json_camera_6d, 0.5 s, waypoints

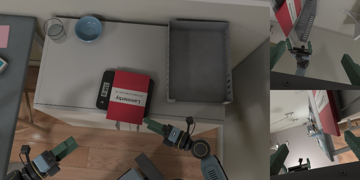R 53 130 1004, -88 -39 28, 16 32 94, 110. L -208 179 880, 77 -56 30, 12 -33 -94, 110. Camera 1084, 0 -24 -97
{"right": {"position": [0.053, 0.130, 1.004], "rotation": [0.449, -0.866, 0.219, 0.156, 0.317, 0.936], "gripper": 0.110}, "left": {"position": [-0.208, 0.179, 0.880], "rotation": [-0.621, -0.760, 0.193, 0.117, -0.334, -0.935], "gripper": 0.110}}

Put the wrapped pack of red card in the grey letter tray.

{"right": {"position": [0.007, 0.114, 1.017], "rotation": [0.454, -0.863, 0.223, 0.152, 0.321, 0.935], "gripper": 0.110}, "left": {"position": [-0.208, 0.179, 0.881], "rotation": [-0.622, -0.759, 0.194, 0.119, -0.336, -0.934], "gripper": 0.110}}
